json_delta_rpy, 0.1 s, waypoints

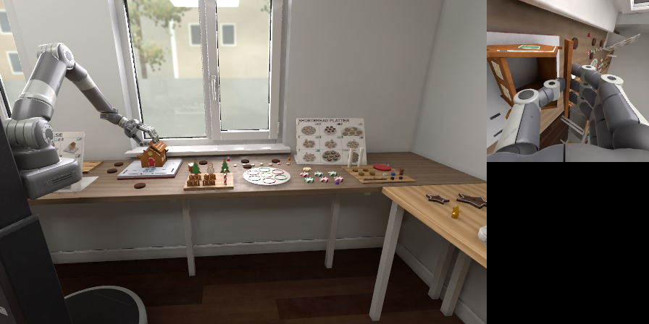R 676 -5 168, 31 -75 -59, 23 -54 81, 1, tips 0 -14 176, 30 10 178, 0 10 177, -30 10 178. Base. Camera -480 -961 505, 90 31 -32, 32 -95 -1

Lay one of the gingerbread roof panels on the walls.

{"arm": {"position": {"x": -0.5, "y": 1.5, "z": -8.5}, "rotation": {"roll": -1.7, "pitch": -0.9, "yaw": 0.4}, "grip": 0.00, "thumb": {"thumb_x": 0.0, "thumb_y": 19.1, "thumb_z": -8.6}, "index": {"index_x": 0.0, "index_y": -11.7, "index_z": -4.8}, "middle": {"middle_x": 0.0, "middle_y": -9.7, "middle_z": -4.7}, "ring": {"ring_x": 0.0, "ring_y": -10.8, "ring_z": -4.8}}}
